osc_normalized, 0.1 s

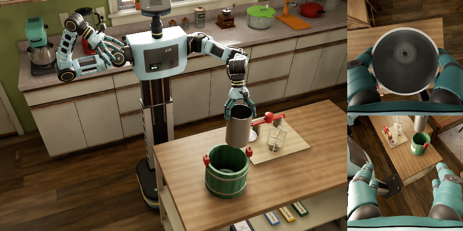R 259 -264 648, 33 67 -67, 89 -46 -2, 112, tips 19 -66 131, 19 66 131, -19 66 131, -19 -66 131. L 655 198 441, 38 -5 -92, -14 -99 -1, 107, tips 18 62 131, 19 -61 131, -19 -58 131, -19 58 131. Base. Camera 1576 -402 1338, -73 23 -64, 32 95 -3

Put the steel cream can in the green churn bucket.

[0.000, -0.003, 0.000, 0.000, 0.000, 0.000, -1.00, 0.000, 0.000, 0.000, 0.000, 0.000, 0.000, 0.000, 0.000, 0.000, 0.000, 0.000, 0.000, 0.017, -0.052, -0.090, 0.001, 0.001, -0.049, -0.65, 0.000, 0.000, 0.000, 0.000, 0.000, 0.000, 0.000, 0.000, 0.000, 0.000, 0.000, 0.000, 0.000, 0.000, 0.000]
